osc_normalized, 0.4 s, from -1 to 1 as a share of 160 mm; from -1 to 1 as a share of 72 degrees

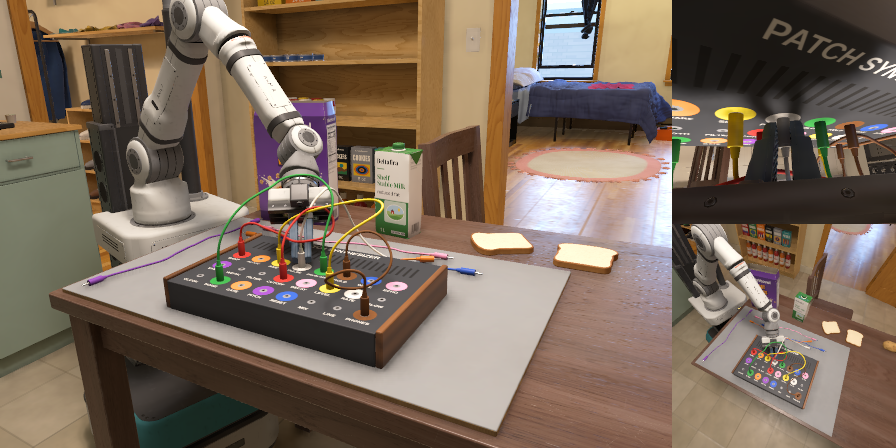R 702 -17 79, 59 -46 -67, 62 78 1, 10. Base. Camera 1381 -498 392, -74 61 -30, 64 77 -3

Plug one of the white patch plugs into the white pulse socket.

[0.001, -0.001, -0.006, 0.000, 0.003, 0.000, 0.59, 0.000, 0.000, 0.000]
